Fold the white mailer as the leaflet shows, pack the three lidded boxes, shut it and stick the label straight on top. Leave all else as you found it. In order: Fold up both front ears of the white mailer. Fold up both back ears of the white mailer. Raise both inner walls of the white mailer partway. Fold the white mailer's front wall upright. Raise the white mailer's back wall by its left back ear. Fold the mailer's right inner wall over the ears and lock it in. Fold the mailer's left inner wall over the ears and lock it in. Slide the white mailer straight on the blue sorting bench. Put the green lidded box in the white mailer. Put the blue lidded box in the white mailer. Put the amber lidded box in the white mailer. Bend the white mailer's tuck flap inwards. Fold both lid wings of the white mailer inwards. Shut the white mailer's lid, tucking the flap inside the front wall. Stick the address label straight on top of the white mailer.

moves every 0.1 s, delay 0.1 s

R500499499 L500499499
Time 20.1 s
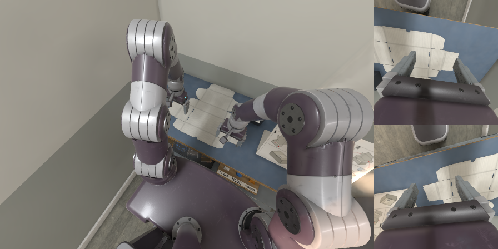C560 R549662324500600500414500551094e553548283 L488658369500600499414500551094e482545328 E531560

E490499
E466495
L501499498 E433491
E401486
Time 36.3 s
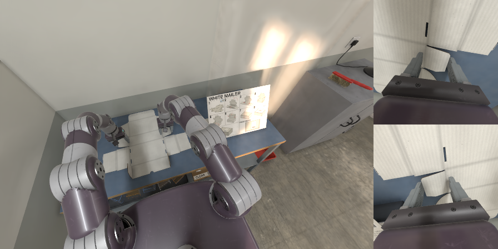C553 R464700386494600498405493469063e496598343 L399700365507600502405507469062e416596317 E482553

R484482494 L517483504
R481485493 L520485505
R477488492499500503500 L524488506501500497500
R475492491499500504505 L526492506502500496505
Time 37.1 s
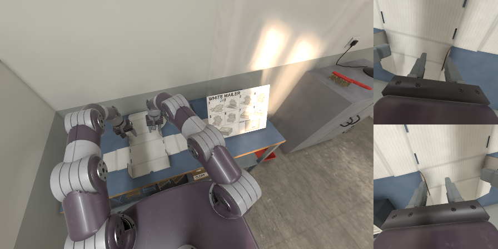C553 R447690381484599495406483470046e491593339 L415690371516599505406517469046e423588318 E482553

R487516495496500513500 L514516503504500487500
R490516497497500511494 L509518502504500490494
R495515498498500509500 L506516500504500492500
R498515497498500508500 L505514498503500493500
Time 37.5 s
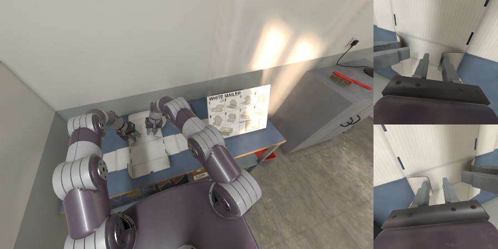C553 R442696379468594489410467471035e492598340 L421697372532594510411533470035e421594318 E482553

R500513498499500506500 L503513499502500494500
R501511499499500504500 L501511499
R502507499 L500506499501500499500
R502502499500500501497 L500502499
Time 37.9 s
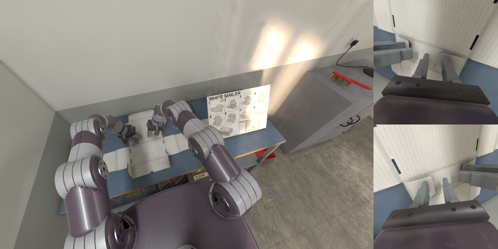C553 R442702379462591487413459472035e494604342 L422702372538592512413540471034e418601319 E482553

hold
hold
hold
hold
R505486501501500495503 L495486498499500504500
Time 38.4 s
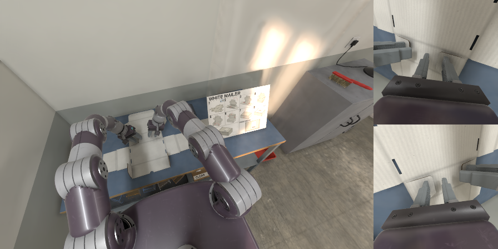C553 R442702379461591488413459472032e494604342 L422702372538591512413540472034e418601319 E482553

R512471503503500490508 L489471496497500509506
R521464505504500487500 L481464492496500513500
R530465505505500486516 L474465488495500515515
R537477501504500488500 L470477480496500512500
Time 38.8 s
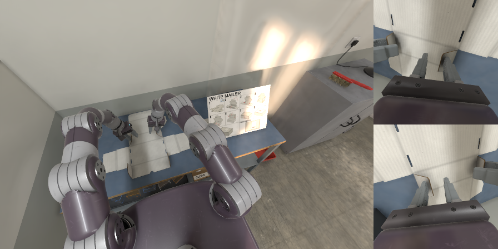C553 R448691381475596492408473471053e494594340 L415691370525596508408527470053e420591317 E482553

R542491495502500491515 L470491472497500508516
R544498492501500493500 L470498468497500506500
R545500491502500493515 L469501466497500506515
R544506489502500493500 L471506466498500507500
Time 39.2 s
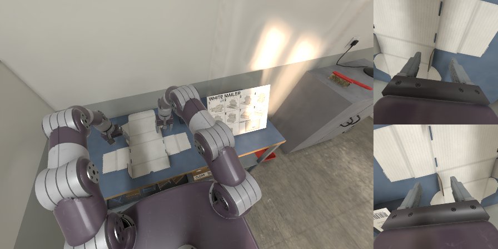C553 R466687379486599496406486470084e499583339 L402687358514599504406515469084e416582312 E482553

R541512488502500494508 L474512467498500506508
R538519489501500495500 L477519468498500505500
R536525489501500496500 L479525470498500504500
R534528487 L481528471
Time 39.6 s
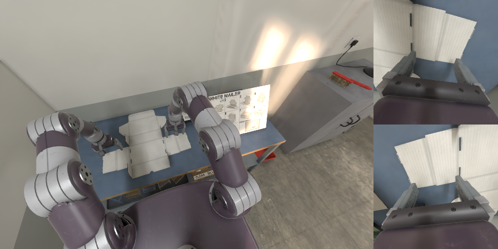C553 R482694375494600498405493470094e505579340 L391694345507600502405507469094e410581307 E482553

R530526488 L483527473
R519516492 L490516482
L497505493500500501500
hold
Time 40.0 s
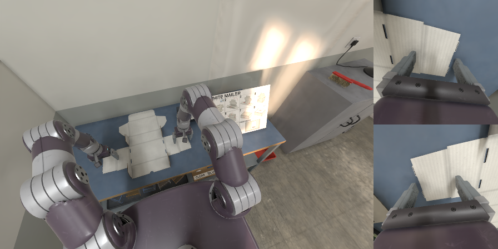C553 R493703371495600499405495470094e509584342 L385703336506600502405506469094e404587305 E482553

hold
R501503499 L501502499500500501500
R501506499500500499500 L501505499
R500507499 L502506500
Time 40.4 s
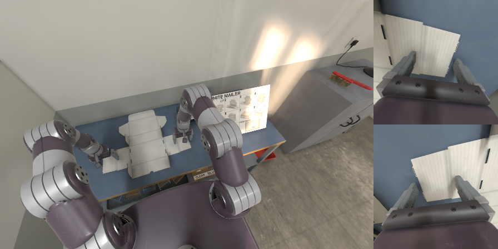C553 R493705371496600498405495470094e509585342 L385705336505600501405505469094e404588305 E482553

R499506499 L503505501
R497503498 L505503501
R496500497 L506500500
R495500498 L505499500
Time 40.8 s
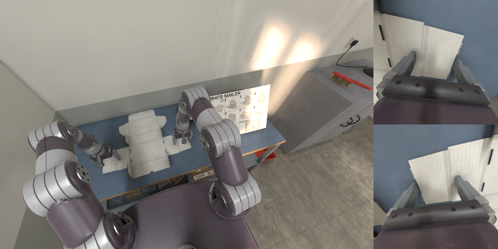C553 R492706371496600499405496470094e508587343 L386706337504600501405505469094e405589306 E482553

R496500499 L504499501
R498499499 L503498501
R498497499 L503497500
R498494499500500502500 L504495499
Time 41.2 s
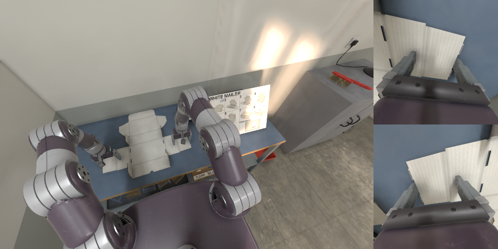C553 R491706371497600499405497469094e507587342 L387706337504600501405504469094e406589306 E482553

R498492498 L504493499
R498491498499500502500 L504491499500501498500
R498491499 L504491499
R500500500500500501500 L502500499500500499500
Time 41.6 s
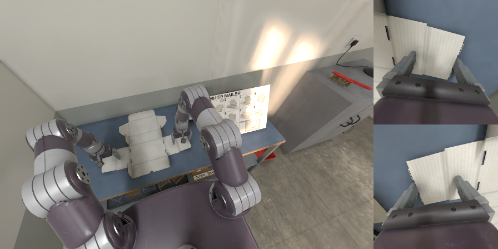C553 R491703371496600498405495469094e507584342 L387703337504600501405505470094e406586306 E482553

R502509500 L500509499
R501508500 L501509500
R499503499 L503503500
hold
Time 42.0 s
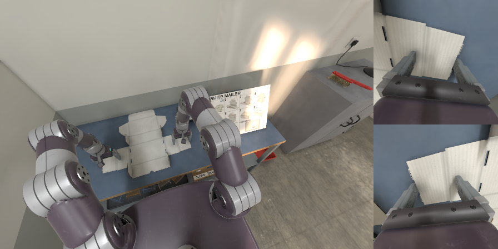C553 R491706371496600498405495469094e508586342 L387706337505600501405505469094e406588306 E482553

Re496500503
hold
R498499499
R498498499 L503499500
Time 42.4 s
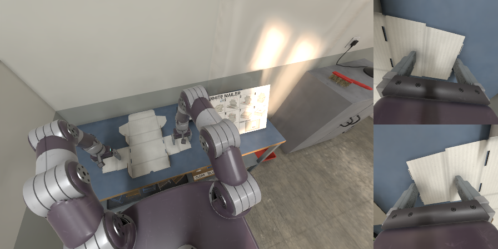C553 R491706371496600498405496469094e507586343 L387706337504600501405504469094e406588306 E482553

R499493499 L503494500
R498487499 L504487500
R496479498 L506478500
R493473497 L509473501
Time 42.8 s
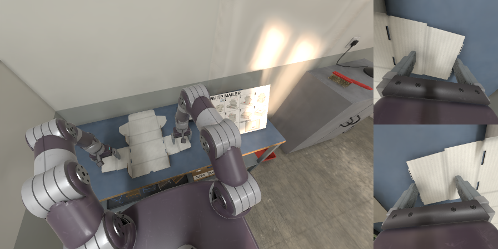C553 R491702371496600498405496469094e507584342 L387702337504600501405504469094e406586305 E482553

R491472495 L512473502501500498500
R489475495 L513475502
R488481495499500501500 L513481503500500499500
R488487496 L514487503
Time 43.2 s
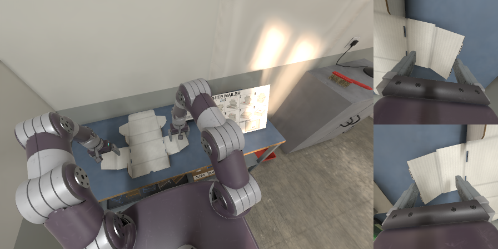C553 R487691370496600499405495469094e506575338 L391691338505600502405505469094e410577304 E482553

R487492496 L514492504
R485495494 L516495504
R482495493 L520495505
R480494492 L521494505
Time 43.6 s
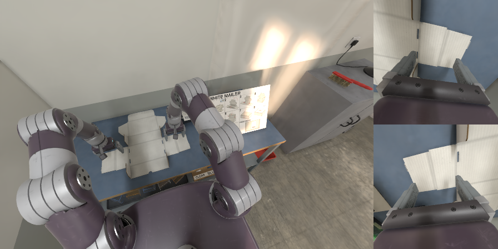C553 R480688367495600498405495469094e504573335 L397688340505600502405505469094e414574304 E482553

R487495494 L515495504
hold
hold
hold
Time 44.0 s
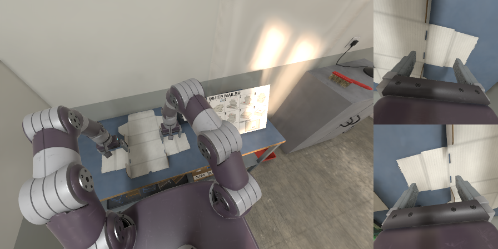C553 R476687366495600498405495469094e501572333 L402687342505600502405505469094e418572305 E482553

hold
R517502504 L483502494
R534505509 L465505489
R539507511 L459506487500501500500
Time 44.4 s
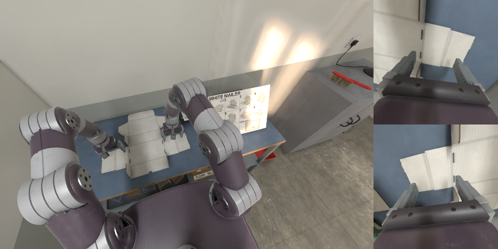C553 R481688367495600498405494469094e502572334 L397688340506600502405506469094e415573305 E482553

R537509510501501500500 L459508487
R531515508 L464514488
R522522505 L473521492
R503528500 L494528498
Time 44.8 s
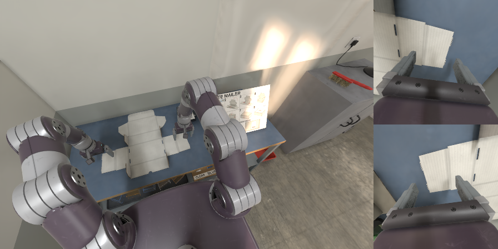C553 R495694372494600498405494470094e511575339 L380693336506600502405506470094e404579302 E482553

R486528495 L514530504
R487517495 L514519504
R496505497
hold
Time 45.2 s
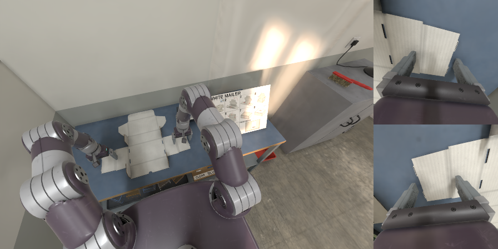C553 R492703370495600498405495470094e508584342 L383703336506600501405506470094e404587304 E482553

L502499499
hold
hold
R500500500
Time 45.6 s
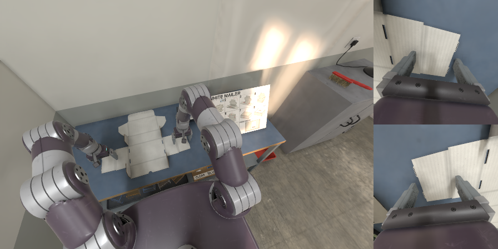C553 R491703371495600499405495470094e508584342 L383703337506600502405506470094e404588305 E482553

R500500500
R501499500
hold
L501499500
hold
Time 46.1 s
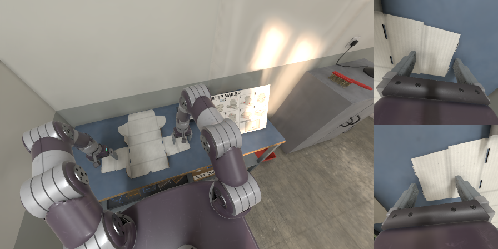C553 R491703371495600499405495470094e508584342 L383703337506600502405506470094e404588305 E482553

R500501499 L501501499
R501504499 L500504499500501501500
R501506498 L501506499
R499506498 L502506500
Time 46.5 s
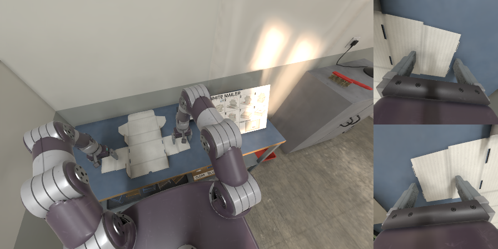C553 R491704371495600499405495470094e508585342 L383704337505600502405505471094e404588305 E482553

R497504498 L504503501
R496502498 L505501501
R496501498499500500500 L506500500
R496501498 L505500501
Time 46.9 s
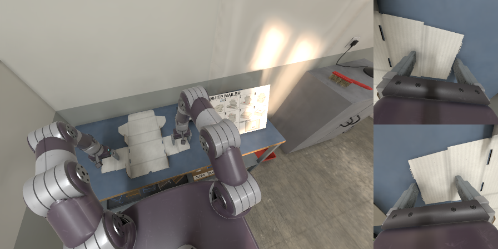C553 R490706370495600499405495470094e507586342 L384706337504600501404505471094e404590306 E482553

R497500498 L503499501
R497498498 L503497500
R497496498 L503496499
R498494499500500502500 L504494499
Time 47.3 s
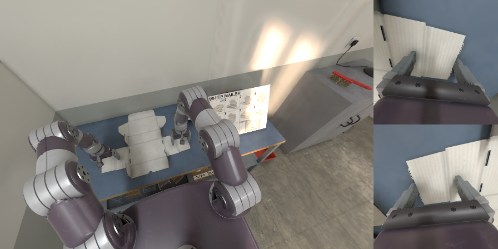C553 R490706370496600498405496470094e506586342 L385706337504600501404504471094e405589306 E482553

R498492499 L504492499500500498500
R498490499 L504490499
R499494499 L503495499
R501505500 L500506498
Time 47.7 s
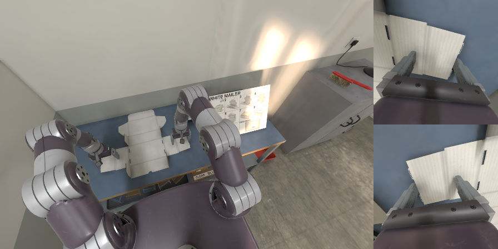C553 R490703370496600498405495470094e506584341 L385703338504600501405505471094e405587305 E482553

R501509500 L500510498500500500500
R499506499 L502506500
L504501500
hold
